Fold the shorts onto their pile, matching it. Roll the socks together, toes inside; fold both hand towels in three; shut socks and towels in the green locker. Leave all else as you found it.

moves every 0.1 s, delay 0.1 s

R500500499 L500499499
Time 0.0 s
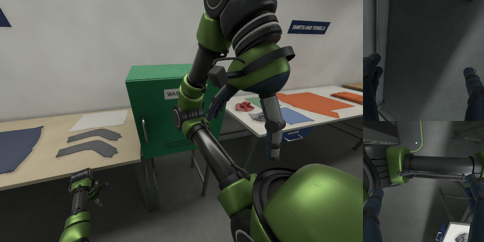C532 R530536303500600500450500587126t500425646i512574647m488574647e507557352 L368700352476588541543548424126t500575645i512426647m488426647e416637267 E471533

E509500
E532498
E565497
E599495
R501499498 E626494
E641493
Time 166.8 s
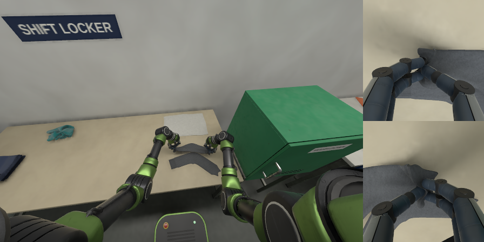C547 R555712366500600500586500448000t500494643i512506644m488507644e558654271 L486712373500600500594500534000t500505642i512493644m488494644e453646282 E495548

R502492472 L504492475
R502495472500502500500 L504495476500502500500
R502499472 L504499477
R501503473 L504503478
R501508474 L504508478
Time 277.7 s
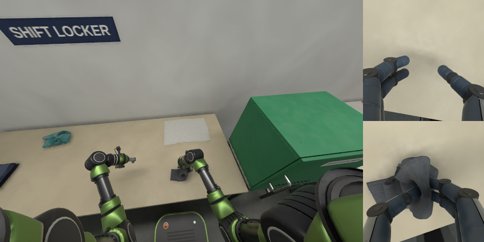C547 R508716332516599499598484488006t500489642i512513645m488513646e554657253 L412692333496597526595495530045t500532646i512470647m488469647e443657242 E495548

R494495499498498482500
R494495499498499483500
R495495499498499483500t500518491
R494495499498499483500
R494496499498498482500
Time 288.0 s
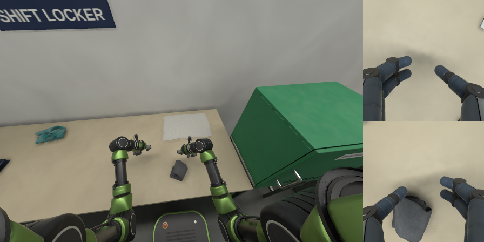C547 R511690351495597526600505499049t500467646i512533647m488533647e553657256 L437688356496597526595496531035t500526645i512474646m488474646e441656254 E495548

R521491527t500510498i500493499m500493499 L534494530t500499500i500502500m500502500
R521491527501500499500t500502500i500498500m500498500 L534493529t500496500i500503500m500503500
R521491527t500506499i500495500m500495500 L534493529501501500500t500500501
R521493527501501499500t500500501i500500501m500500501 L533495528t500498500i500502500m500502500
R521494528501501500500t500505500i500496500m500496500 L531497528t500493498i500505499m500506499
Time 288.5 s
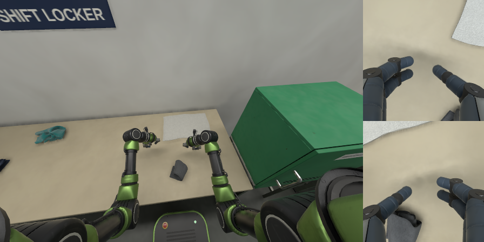C547 R519687363496596527600505498037t500474645i512528646m488528646e552656265 L451686368496596526595496530030t500523645i512477646m488477646e443653265 E495548

R521499529t500498501i500499501m500499501 L528500526501500500500t500498500i500500501m500501500
R521502531t500503500i500497500m500497500 L525503525t500496499i500502500m500502500
R521505532t500499500 L523506523t500503501i500500501m500499501
R522507533t500501500i500497500m500497500 L521508522t500502501i500500501
R521509534t500503499i500497499m500497499 L519509521i500501500
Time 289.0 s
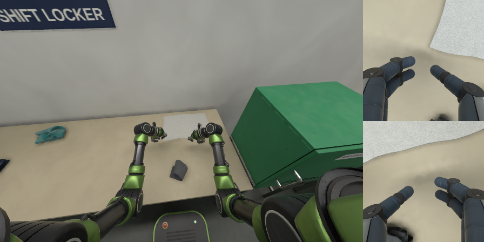C547 R528688376496596527600505497033t500475645i512525647m488525647e553653276 L461688379495596527595496530025t500521645i512478647m488479647e446650274 E495548

R521510534t500502500i500497500m500497500 L518509520
R521510534t500504499i500497499m500497499 L519509520m500502500
R522509533t500501501i500498501m500498501 L519510520m500501500
R522509534t500502500i500498500m500498500 L519510521t500496499i500503499m500503499
R522509534t500508498i500494499m500494499 L519510520t500498500i500502500m500502500
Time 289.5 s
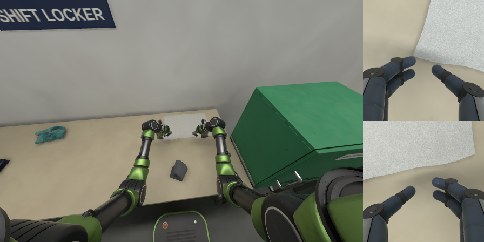C547 R537692391496596527600505497026t500479645i512521647m488522647e556648289 L469692388495596527595496530024t500521645i512480646m488480646e448646282 E495548

R521509534t500502500i500498500m500498500 L518509520t500496499i500502500m500503499
R521509533t500505499i500495499m500495499 L518509520t500500501m500501500
R519509531t500499501i500500501m500500501 L517510519t500497500i500502500m500502500
R517510527t500504499i500496499m500496499 L515510517t500501500i500499500m500499500
R513511520t500497502i500501501m500501501 L512511512t500501500i500500501m500500501
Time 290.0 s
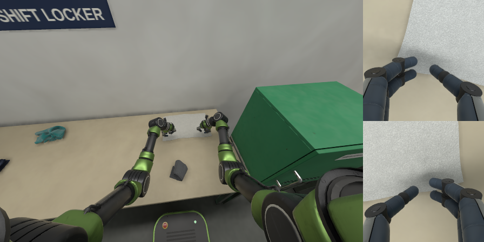C547 R545697405496596527600505497016t500484644i512517646m488517646e559640302 L476697397495596527595496530018t500518645i512482646m488482646e451641290 E495548

R509512513t500497501 L507512507
R505512506 L503513503
R501513502i500501500 L501513501
R500513499 L500513500
R499513499 L500513498
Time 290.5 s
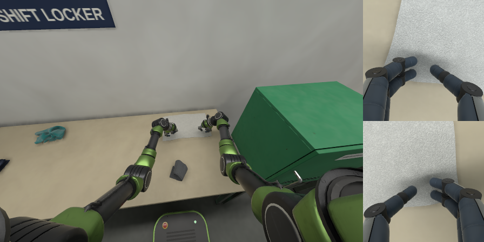C547 R547703408496596527600505497020t500481645i512518647m488518647e560636307 L478703399495596527595496530020t500519645i512482647m488482647e452639293 E495548

R499509499 L499509499
hold
L499501499
hold
hold
hold
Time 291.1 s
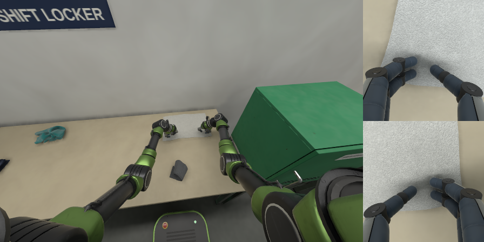C547 R547705408496596527600505497020t500481645i512518647m488518647e560636308 L478705399495596527595496530020t500519645i512482647m488482647e452639293 E495548

hold
R499498499
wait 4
R500500499 L500500499
R500501499
R500502499
L499500499
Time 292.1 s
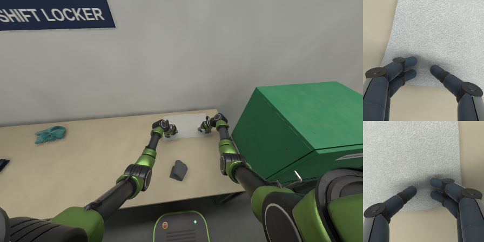C547 R547705409496596527600505497020t500481645i512518647m488518647e560636308 L478705399495596527595496530020t500519645i512482647m488482647e452639294 E495548

hold
R499499499 L499500499
hold
R499500499
L500500499
hold
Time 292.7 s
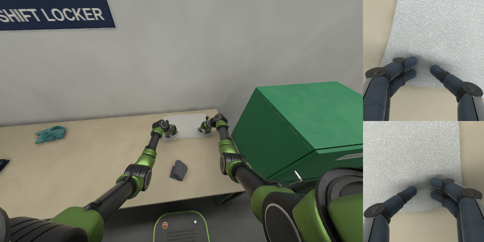C547 R547706409496596527600505497020t500481645i512518647m488518647e560636308 L478706399495596527595496530020t500519645i512482647m488482647e452638294 E495548

R500500499
hold
L499500499
R499500499
hold
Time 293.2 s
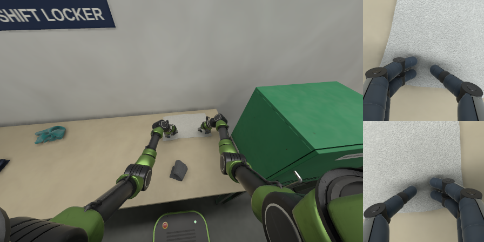C547 R547706409496596527600505497020t500481645i512518647m488518647e560636308 L478706399495596527595496530020t500519645i512482647m488482647e452638294 E495548

R499501500
hold
hold
hold
R500500498 L500501499
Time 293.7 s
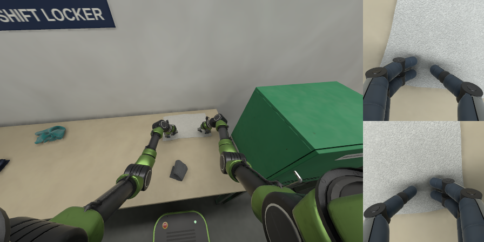C547 R547707409496596527600505497020t500481645i512518647m488518647e560635309 L478706399495596527595496530020t500519645i512482647m488482647e452638294 E495548

R500501498 L500503499
R500502498 L500504499
R499503499 L500504499
hold
Rm500501500
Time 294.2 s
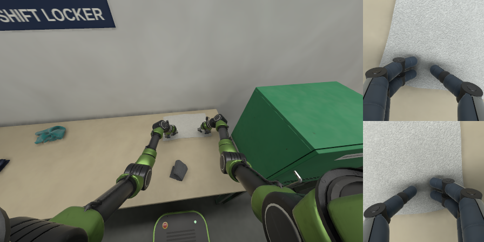C547 R547708409496596528600505497020t500481645i512518647m488518646e560635309 L478707400495596527595496530020t500519645i512482647m488482647e453638295 E495548

hold
Lm500499500
hold
Rm500501501
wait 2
R500501495 L500501496
R501502490 L500502490
R501503485m500501502 L501502485
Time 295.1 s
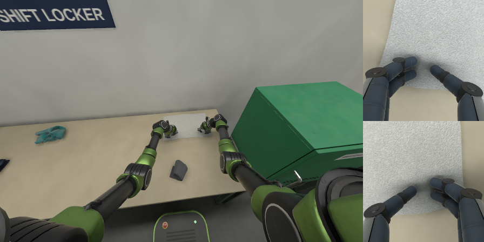C547 R547708409496596528600505497020t500481645i512518647m488517646e560636308 L478708399495596527595496530020t500519645i512482647m488482646e452638294 E495548

R501503482 L502503482
R501504481m500503502 L502504481
R502505481m500504502 L502504481
R502506481m500505502 L502505481m500497502
R502506481m500506502 L502506481
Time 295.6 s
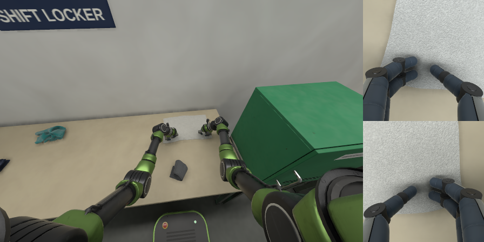C547 R548708403496596528600505497018t500481645i512518647m488514646e560641302 L479708393495596527595496530019t500519645i512482647m488485645e452643287 E495548

R501507480m500507503 L502506481m500495502
R501507480m500509503 L503506480m500494503
R502507480 L503507480m500493503
R502508480m500511504 L502507480m500492503
R502508480 L502507480m500491504
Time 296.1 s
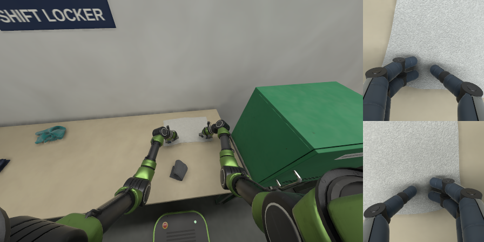C547 R549708396496596528600505497018t500481645i512518647m488514645e560645295 L480708386495596528595496530018t500519645i512482647m488486645e452647281 E495548

R502508480m500512504 L502508480
R502508479m500513505 L502508480m500490504
R502508479m500514505 L502508479m500489504
R502509479m500515505 L502508479m500488505
R503509479m500516505 L502508479m500487505
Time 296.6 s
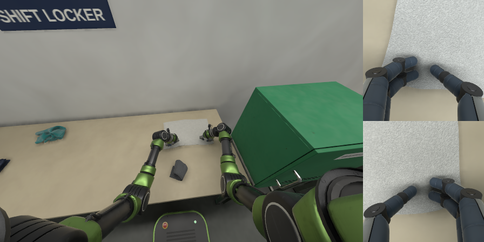C547 R550708390496596528600505497018t500481645i512518647m488515645e560649288 L481708380495596528595496530018t500519645i512482647m488486645e451650274 E495548

R503509479 L502508479
R503509479m500516505 L502509478m500486505
R502509479m500517506 L502509478
R502510478 L502509478m500485505
R502510478m500517506 L502509479
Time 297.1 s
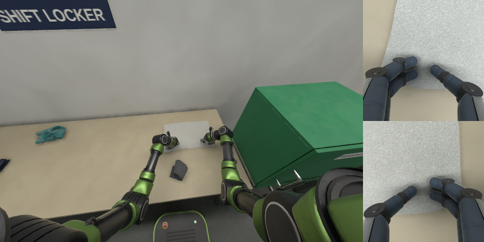C547 R551708383496596529600504497020t500481645i512518647m488517646e559652281 L482708373495596528595496530019t500519645i512482647m488484646e451653268 E495548

R502510478 L502509479m500485505
R502510478 L502509479m500485505
R503510478m500516505 L502509478m500485505
R502511481 L502509481m500485505
R502511486
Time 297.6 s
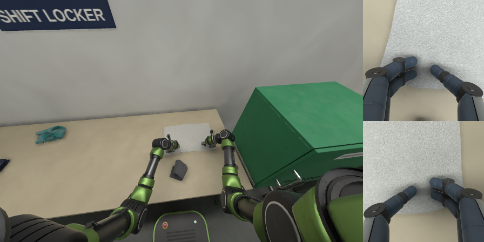C547 R552708376497596529600504497020t500481645i512518647m488518647e559654275 L483708366495596528595496530020t500519645i512482647m488482647e450655261 E495548

Lm500485504
L500510495
hold
hold
R500503496 L499503495
R500496495 L499496496
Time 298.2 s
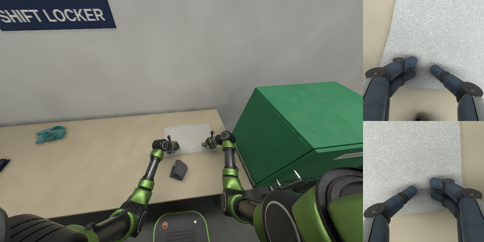C547 R552708375497596528600504497020t500481645i512518647m488518647e559654274 L483708365495596528595496530020t500519645i512482647m488481647e450655261 E495548

R498489495m500516504 L497489498
R495484496t500499500i500501500m500515503 L495483503t500501500i500499499
R489480495500499500500m500510501 L490479509501501500500m500492501
R482479493500498500500t500498500i500502500m500497498 L487478514501503500500t500502500i500498500m500505498
R477479491499497499500m500489496 L483480520501504501500m500510497
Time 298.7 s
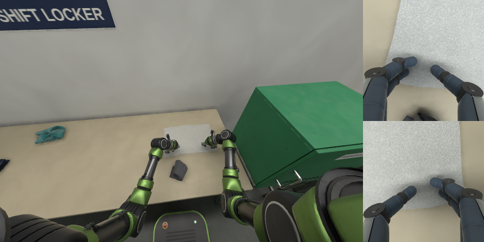C547 R550702372496596527600505498029t500480645i512519647m488533651e558655271 L481702365495596527595496529028t500520645i512481646m488469650e449654261 E495548

R473481491t500498500i500502500m500489497 L480481525501505501500t500502500i500498500m500509497
R471481491498497499500m500493498 L478482527501505501500
R470482490498497500500t500498500i500502500m500498499 L477481527501505501500t500502500i500498500m500501499
R471482490498497500500t500499500 L477481527501505501500
R471482489498497500500t500498500i500502500m500501500 L477481527501504501500t500502500i500498500m500499500
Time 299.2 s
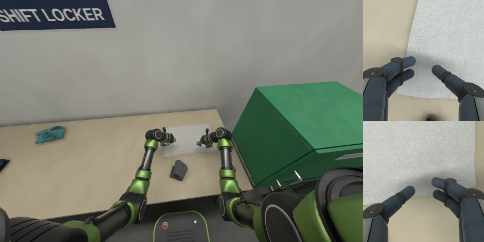C547 R539694369496597525600504502027t500477645i512521647m488522647e555655269 L473694376496596529597497523027t500523645i512479647m488478647e448651271 E495548

R471482489 L477481527501504501500
R472482490499498499500t500499500 L479482525501504501500
R480487493499498500500 L485487518500503501500
hold
hold
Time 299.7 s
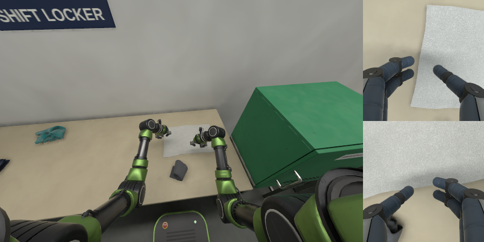C547 R528688365496597523600503505030t500476645i512523647m488522647e554655269 L465688386497595530598498517029t500524646i512477647m488478647e447647281 E495548

R500499499500500500500
hold
R500500499
hold
hold
hold
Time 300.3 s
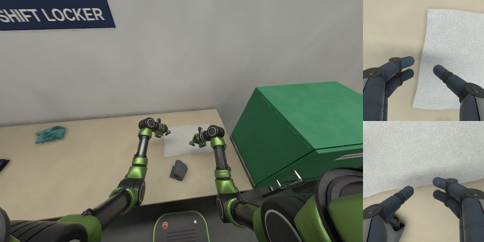C547 R528688365496597523600503505030t500476645i512523647m488522647e554655269 L465688386496596529599498517029t500524646i512477647m488478647e446647281 E495548

R500501499
hold
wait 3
L499499499
R498499499 L498499498 B500500498
R497499499500499500500 L496499497 B501501496
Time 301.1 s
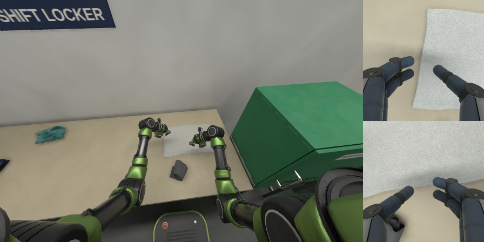C547 R528688365496597523600503505030t500476645i512523647m488522647e554655269 L464688386496596529599498517030t500524646i512477647m488478647e446647281 E495548

R495499499 L495500496500499500500 B501501495
R494500499500498500500 L493500496 B502501494
R493500499 L491500495500498500500 B502501493
R493499499500498500500 L491499495501498500500 B502502491
R491499499500498500500 L489499494500497500500 B502502490
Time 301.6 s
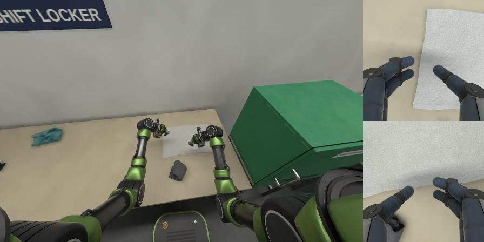C547 R526688365496597523600503507030t500476645i512523647m488522647e553655270 L461688385496595529598498519030t500524646i512477647m488478647e445648279 E495548

R489499498500497500500 L488499492500497500500 B502502489
R488499498500497500500 L486500491500497500500 B503502488
R487500498500496500500 L485500491500497500500 B503502486
R486499498500496500500 L484499490500497500500 B503502485
R485500498500496500500 L482500489500496500500 B503503484
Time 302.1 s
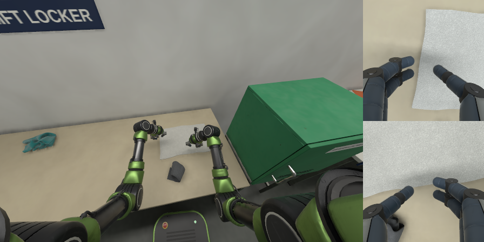C547 R521688364495597522599503512030t500476645i512523647m488522647e552655271 L456688382495595529597498523030t500524646i512477647m488478647e444649276 E495548

R484499498501496500500 L481499488500496500500 B504503483
R483499497501496500500 L480499487500495500500 B504503482
R481499497500495501500 L479499487500495500500 B504503481
R481499497500495501500 L479500485500495501500 B505503480
R480499496500495500500 L479499485500495501500 B505503479
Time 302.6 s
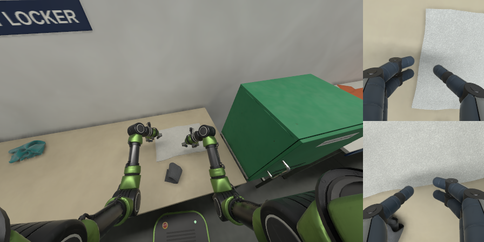C547 R513688364493597522598503518030t500476645i512523647m488522647e551654272 L448687377493595529596498529030t500524646i512477647m488478647e442651271 E495548

R480500496500495500500 L478500484500495500500 B505504478
R479500495500495500500 L477499483500495500500 B505504477
R478499494500494500500 L476499481500494500500 B505504477
R478499494500494500500 L476500480500494500500 B505504476
R478499494500494500500 L476499480500494500500 B505504476
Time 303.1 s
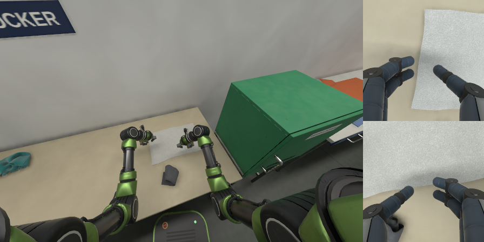C547 R505688362492597522597502526030t500476645i512523647m488522647e549654273 L438688370491595528593498537030t500524646i512477647m488478647e441653264 E495548

R478499493500494501500 L476500479500494500500 B506504475
R477500493500494501500 L476499479500494500500 B506504475
R477500492500494501500 L476500478500494501500 B506504474
R476500492500494500500 L476499477500493501500 B505504474
R476499491500493500500 L476499476500493501500 B506505474
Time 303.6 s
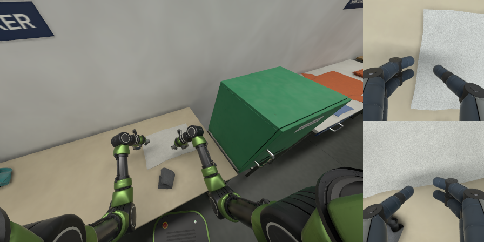C547 R495688359489597521594503534030t500476645i512523647m488522647e546653274 L428688361488595528589498545030t500524646i512477647m488478647e440655256 E495548

R476499490500493500500 L477499475500493500500 B506505474
R477499490500493500500 L476500475500494500500 B506504474
R477499490500494500500 L477500475500494500500 B505504473
R478499490500494500500 L478499475500494500500 B506504473
R478499489500494500500 L479499474499493500500 B506504474
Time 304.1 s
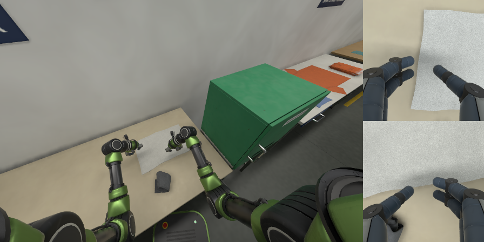C547 R485688355488597520590503543030t500476645i512523647m488522647e543653275 L418688351486595527585498553030t500524646i512477647m488478647e441657249 E495548

R478500489500493501500 L479499474499493500500 B506504475
R478500489500493501500 L480500474499493500500 B505505475
R479499488500494501500 L481499474500494501500 B506505474
R479499487500494500500 L481500473500494501500 B506504475
R480499488500494500500 L482499474500494501500 B506504476
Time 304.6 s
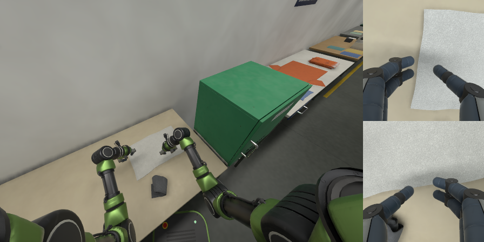C547 R476688351486597518586503551030t500476645i512523647m488522647e540652276 L409688341483595525580498561030t500524646i512477647m488478647e444657242 E495548

R481500488500494500500 L484500475500494500500 B505504477
R482499488500494500500 L485499475500494500500 B505504477
R482499487500495500500 L485499475500495500500 B505503477
R483499488500495500500 L486499476500495500500 B505503478
R484499488500495500500 L487499477500495500500 B504503479
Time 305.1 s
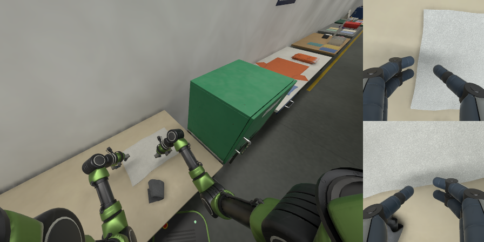C547 R468688346485597517582503558030t500476645i512523647m488522647e538651276 L403688330482595524574498567030t500524646i512477647m488478647e447657237 E495548

R485499489500495501500 L488500477500495501500 B504504481
R486499488500495501500 L488499478500495501500 B504503481
R487500489500495500500 L489499479500495501500 B504503482
R488500489500496500500 L491499480500496500500 B504503483
R489500490500496500500 L492499481499496500500 B503503485
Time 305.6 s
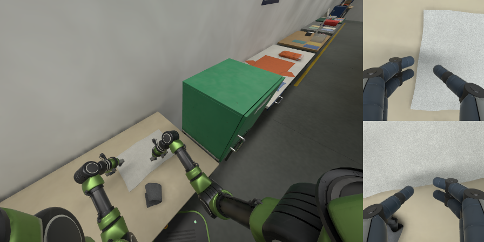C547 R461688342483597516577503563030t500476645i512523647m488522647e535651276 L397687322479595522570498572030t500524646i512477647m488478647e450657233 E495548

R490499491500497500500 L493500482499496500500 B503502486
R490499491500497500500 L493499484 B503502487
R492498491500497500500 L494499485500497500500 B503502488
R493499493500497500500 L494499487500497500500 B502502489
R494499493 L496500488 B502502490
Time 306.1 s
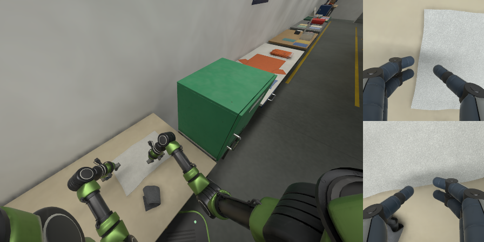C547 R457688338483597515575503567030t500476645i512523647m488522647e534651276 L394688315479595521566498575030t500524646i512477647m488478647e453657231 E495548

R494499494500498501500 L497499489500498500500 B502502492
R495500494500498501500 L497499491500498500500 B502501493
R497500496 L497499493 B501501494
R498500496500499500500 L498499494 B501500496
R499499497 B501500498
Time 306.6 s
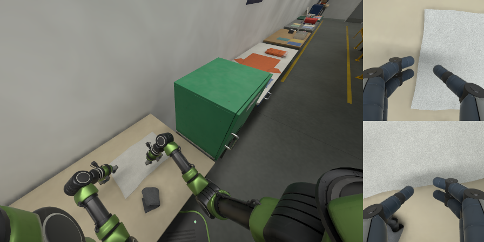C547 R455688336482597515573503568030t500476645i512523647m488522647e533651275 L393688312478596520564498577030t500524646i512477647m488478647e455656230 E495548

hold
L501499498
hold
hold
hold
